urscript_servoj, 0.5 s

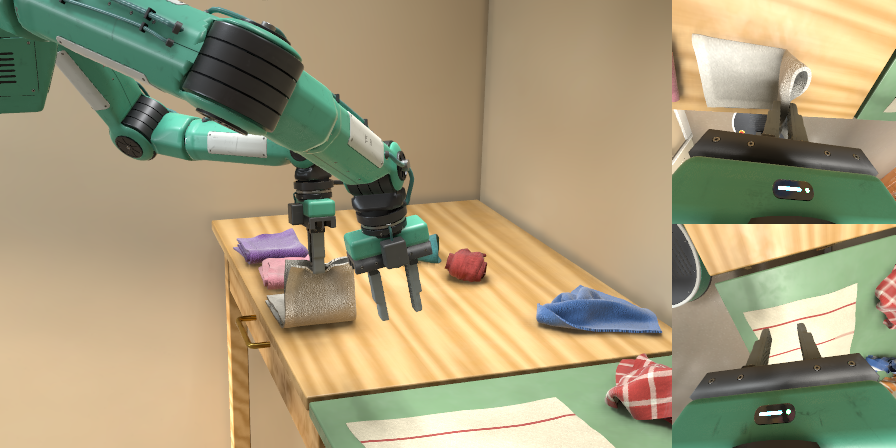R joints 71 50 -104 97 62 -57 -30, 587 -301 317, 20 -1 -98, 98 -5 20, 39. L joints 32 16 -51 83 41 -86 45, 558 57 257, 0 -17 -99, 0 -99 17, 11. Torso joints 884. Base. Camera 152 -1532 846, 25 92 -30, 96 -27 0
servoj([1.2364, 0.8798, -1.8097, 1.6889, 1.0787, -1.0029, -0.5241]) # right
rq_move(165) # right
servoj([0.5551, 0.2839, -0.8875, 1.4532, 0.7156, -1.5011, 0.7842]) # left
rq_move(229) # left
set_torso([0.884])
set_base([0.000, 0.000, 0.0000])

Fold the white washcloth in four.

servoj([1.2361, 0.8802, -1.8096, 1.6880, 1.0794, -1.0021, -0.5251]) # right
servoj([0.4587, 0.4019, -0.7425, 1.4716, 0.9334, -1.3424, 0.5798]) # left
rq_move(237) # left
set_base([0.000, 0.000, -0.0004])
